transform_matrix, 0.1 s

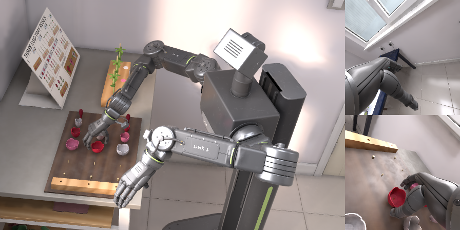R 489 -248 44, 0 1 -100, 99 13 0, 60, tips 12 3 105, 20 76 105, 5 76 105, -8 34 56, -18 33 50. L 484 273 353, 0 0 -100, -94 -34 0, 81, tips 13 10 103, 18 -89 104, 3 -90 105, -11 -90 102, -24 -88 86. Base. Camera 726 1116 1402, -28 -71 -65, -95 29 10
right matrix: -0.134 0.991 0.000 0.489 0.991 0.134 0.006 -0.248 0.006 0.001 -1.000 0.044; gripper: 0.060; thumb: 0.012 0.003 0.105; index: 0.020 0.076 0.105; middle: 0.005 0.076 0.105; ring: -0.008 0.034 0.056; little: -0.018 0.033 0.050
left matrix: 0.338 -0.941 -0.002 0.484 -0.941 -0.338 0.000 0.273 0.000 0.002 -1.000 0.353; gripper: 0.081; thumb: 0.013 0.010 0.103; index: 0.018 -0.089 0.104; middle: 0.003 -0.090 0.105; ring: -0.011 -0.090 0.102; little: -0.024 -0.088 0.086
base: 0.000 0.000 0.000

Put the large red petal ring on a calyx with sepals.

right matrix: -0.134 0.991 0.002 0.489 0.991 0.134 0.007 -0.249 0.006 0.003 -1.000 0.030; ring: -0.009 0.034 0.056; little: -0.018 0.033 0.051
left matrix: 0.338 -0.941 -0.003 0.483 -0.941 -0.338 0.000 0.273 -0.001 0.003 -1.000 0.353
